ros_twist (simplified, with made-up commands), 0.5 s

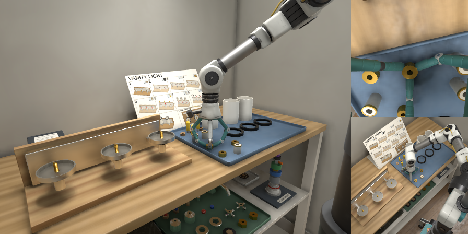R 459 -275 -14, 0 0 -100, 58 -82 0, 21, tips 0 -16 166, 15 9 167, -15 9 167. Base. Camera 36 349 369, 66 -69 -30, -73 -68 -3

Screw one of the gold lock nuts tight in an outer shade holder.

twist: {linear: {x: 0.017, y: 0.080, z: 0.146}, angular: {x: 0.00, y: -0.01, z: 0.22}}
gripper: {position: 0.007}
thumb: {thumb_x: 0.000, thumb_y: -0.002, thumb_z: 0.001}
index: {index_x: 0.003, index_y: 0.000, index_z: 0.002}
middle: {middle_x: -0.003, middle_y: 0.002, middle_z: 0.001}
cmd_vel: {linear: {x: 0.000, y: 0.000}, angular: {z: 0.000}}
